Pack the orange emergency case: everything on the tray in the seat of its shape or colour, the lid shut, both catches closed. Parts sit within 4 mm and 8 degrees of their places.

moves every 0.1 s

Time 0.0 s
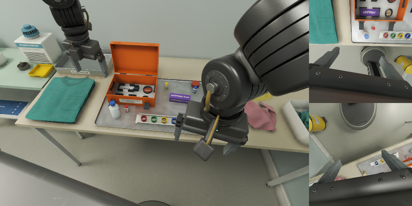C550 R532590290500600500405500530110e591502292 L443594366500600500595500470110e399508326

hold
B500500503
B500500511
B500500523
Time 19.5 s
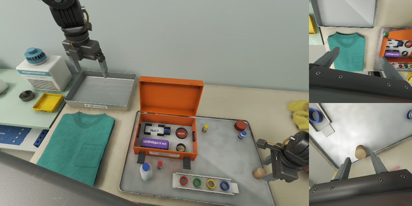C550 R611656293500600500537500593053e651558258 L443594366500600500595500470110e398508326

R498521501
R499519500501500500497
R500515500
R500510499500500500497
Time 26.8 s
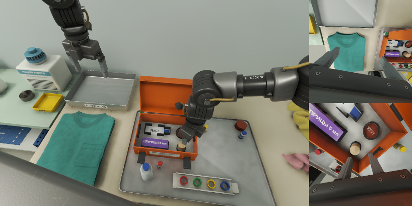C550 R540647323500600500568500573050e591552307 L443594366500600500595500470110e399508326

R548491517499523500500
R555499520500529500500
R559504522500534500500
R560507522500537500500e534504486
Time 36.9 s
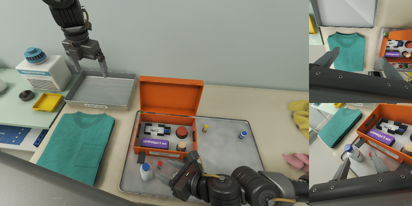C550 R510641289435560547567516572058e623608265 L443594366500600500595500470110e398508326

R490508476518490500500e492561410
R491516483516492500500e491542424
R494523491512495500500e491526443
R494523499507497500500e491515469
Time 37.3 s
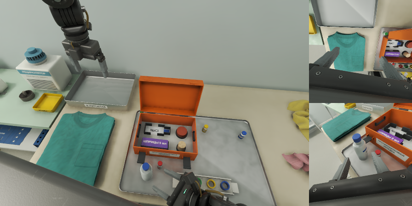C550 R508648283431551551560501580058e621627236 L443594366500600500595500470110e398508326

R493519504
R495510504
hold
hold
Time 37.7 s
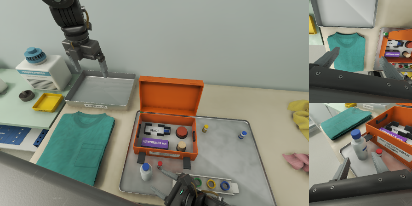C550 R506651284430550551559500581058e618629233 L443594366500600500595500470110e398508326

R499500500
R495503504
R491507508
R486510511
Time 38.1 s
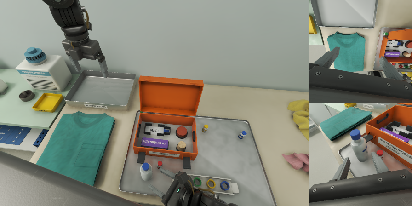C550 R503653287430550551559500580058e616630234 L443594366500600500595500470110e398508326

R483512513501500500500
R482512513
R484512512500500500496
R487509510
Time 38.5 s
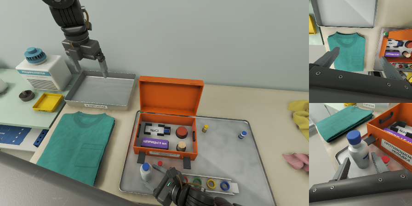C550 R496658292430550552559499581057e609633238 L443594366500600500595500470110e398508326

R490507508
R493504505500501500495
R496503503
R499501501500500500496
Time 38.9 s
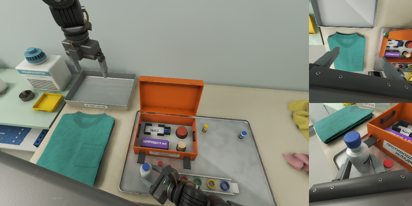C550 R494660294431550552560500580049e606634240 L443594366500600500595500470110e398508326

R500500500
R501500500500500500496
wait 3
R500500499500500500506
hold
hold
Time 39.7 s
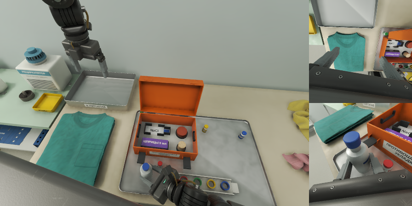C550 R494660294431550552560499580045e606634240 L443594366500600500595500470110e398508326

R500500500
R500498500
R500489500
R500477500
R500465501499500501500
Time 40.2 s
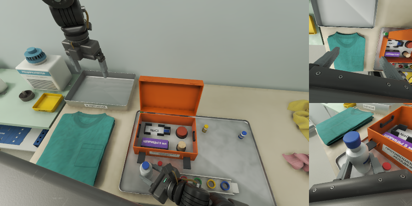C550 R494654294431550552560500580045e606633241 L443594366500600500595500470110e398508326

R500460503497502502500
R501465508490506504500
R501472513482510508500
R503479519477513510500
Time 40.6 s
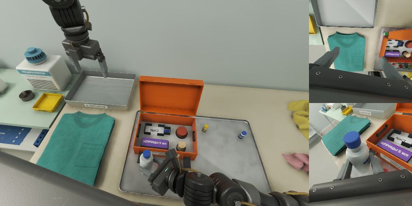C550 R494642297431552551565514575045e607627255 L443594366500600500595500470110e398508326

R504487523474515511500
R504492524473517511500
R504495526470520511500
R505497529467523512500
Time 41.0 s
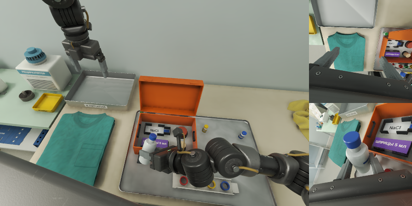C550 R496637308434561545575552540045e607610278 L443594366500600500595500470110e398508326

R506500532464526513500
R506502532463528513500
R505502530464530511500
R505502530465531510500
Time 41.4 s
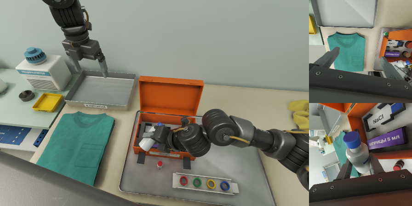C550 R498638320439571536568570478045e603599288 L443594366500600500595500470110e398508326

R505503531465533510500
R506504531465534509500
R506506532466534507500
R505508532468535506500
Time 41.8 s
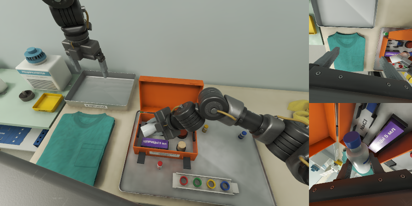C550 R500641333445579526536551422045e597594294 L443594366500600500595500470110e398508326

R505513532470535505500
R505517531472533504500
R505524523478527502500
R503528513485520501500
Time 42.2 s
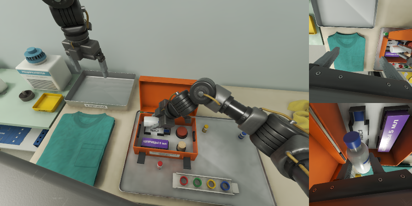C550 R502649344451585518496518402045e587593297 L443594366500600500595500470110e399508326

R502528506492511500500
R501524502497504500500
R501515500500501500500
hold
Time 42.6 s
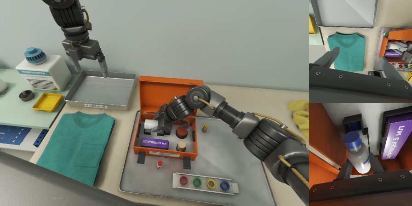C550 R502657345452586517489513402045e584597296 L443594366500600500595500470110e398508326

hold
hold
R500501500
R501504500
R501507500
